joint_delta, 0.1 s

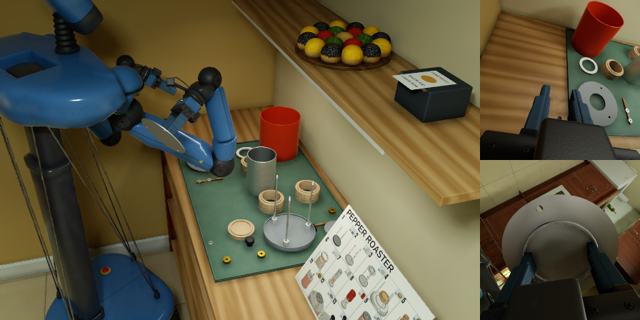R joints 49 53 139 -134 -112 -157, 72 -432 418, -87 -3 -50, -24 -84 48, 73. L joints -7 22 143 33 -111 0, 502 53 255, 61 -58 -54, -62 -78 13, 28. Torso joints 596. Base. Camera -718 -1450 1156, 62 56 -55, 68 -74 1

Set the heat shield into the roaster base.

R570535495461505434503 B500500500
